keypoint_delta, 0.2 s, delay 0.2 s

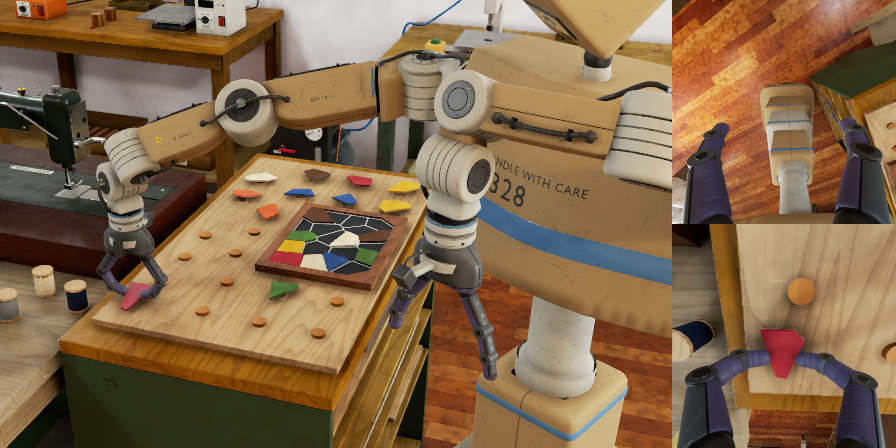R -353 829 1329, 0 100 0, 96 0 -29, 26, tips 0 -23 130, 0 20 131. L 139 610 880, 0 100 0, -71 0 71, 126, tips 0 75 146, 0 -74 147. Base. Camera 853, 1 45 89, 100 -1 0

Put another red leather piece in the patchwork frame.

R517479511506500505492500494t500501499i500498500 L500500500
